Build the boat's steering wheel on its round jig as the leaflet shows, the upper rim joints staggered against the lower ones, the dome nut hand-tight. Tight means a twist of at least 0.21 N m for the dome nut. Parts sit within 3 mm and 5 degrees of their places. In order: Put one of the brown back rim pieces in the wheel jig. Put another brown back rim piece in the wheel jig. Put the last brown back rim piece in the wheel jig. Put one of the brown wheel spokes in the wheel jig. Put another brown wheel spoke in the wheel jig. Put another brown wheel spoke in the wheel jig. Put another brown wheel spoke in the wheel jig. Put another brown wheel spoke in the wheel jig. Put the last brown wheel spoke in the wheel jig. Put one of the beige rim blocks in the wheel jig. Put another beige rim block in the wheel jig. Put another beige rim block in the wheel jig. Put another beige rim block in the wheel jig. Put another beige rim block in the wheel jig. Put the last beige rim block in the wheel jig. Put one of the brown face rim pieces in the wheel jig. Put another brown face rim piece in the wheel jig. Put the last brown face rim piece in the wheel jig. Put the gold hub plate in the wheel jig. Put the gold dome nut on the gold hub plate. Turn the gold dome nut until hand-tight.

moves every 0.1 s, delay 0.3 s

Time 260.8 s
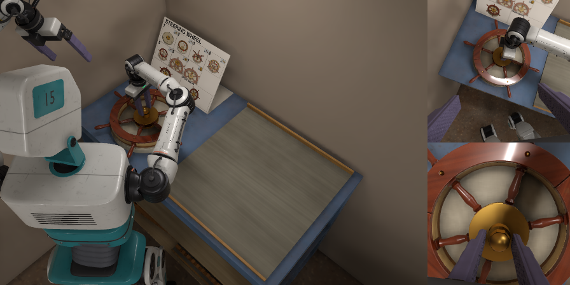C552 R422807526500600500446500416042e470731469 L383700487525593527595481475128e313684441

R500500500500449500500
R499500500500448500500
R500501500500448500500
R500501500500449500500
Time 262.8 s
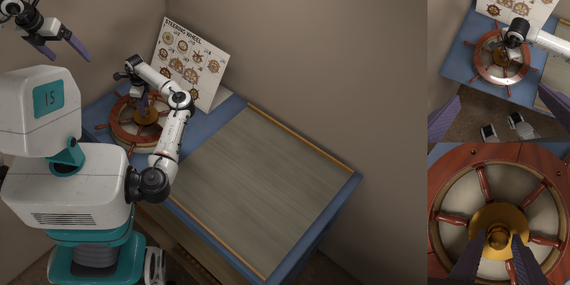C552 R422807526500600500493500600042e471736469 L383700487525593527595481475128e313684441

R500500500500449500500
R500500500500448500500
R500500500500448500500
R500500500500448500500
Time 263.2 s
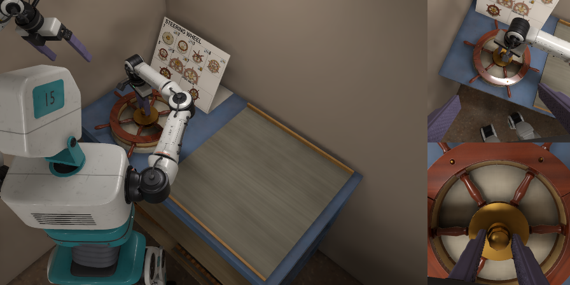C552 R422807526500600500425500566042e471737469 L383700487525593527595481475128e313684441

R500500500499448500500
R500500500499462499500
R499500500500483500500
R500500500
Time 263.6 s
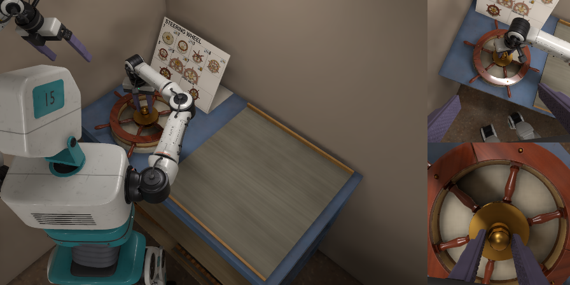C552 R422807527500600500400500493042e471738470 L383700487525593527595481475128e313684441

R501500500500500500460
R500500500500501500460
R500500500500501500460
R500500500
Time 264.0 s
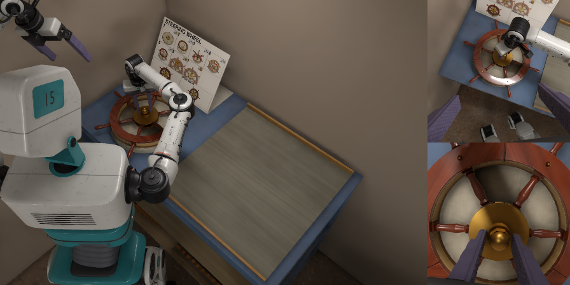C552 R422807526500600500402500478042e471738470 L383700487525593527595481475128e313684441

R501500500500500499470
hold
hold
R501500500500514500500
R501500500500535500500
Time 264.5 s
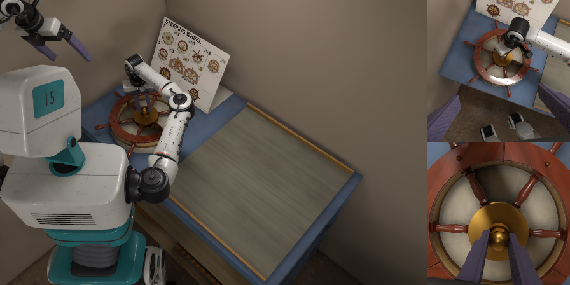C552 R422807526500600500402500478030e471738470 L383700487525593527595481475128e313684441

R501500500500548499500
R501500500500551499500e500496499
R501500500500551499500
R501500500500552499500
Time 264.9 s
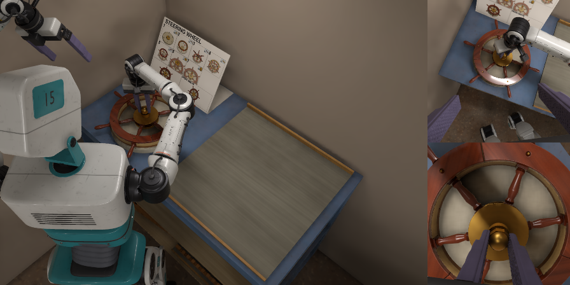C552 R422807526500600500402500522030e471738470 L383700487525593527595481475128e313684441

R501500500500552499500
R501500500500552499500
R501500500500552499500
R501500500500552499500
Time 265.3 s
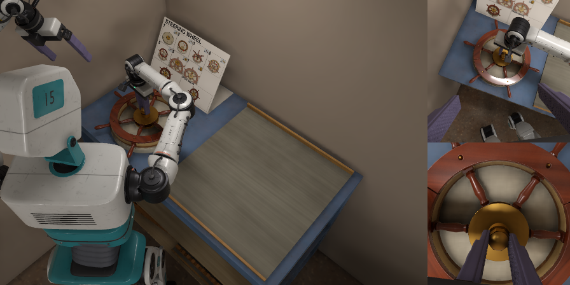C552 R422807526500600500446500584030e471737469 L383700487525593527595481475128e313683441

R501500500500552499500
R501500500500552499500e498495500
R501500501500551499500
R501500501500551499500
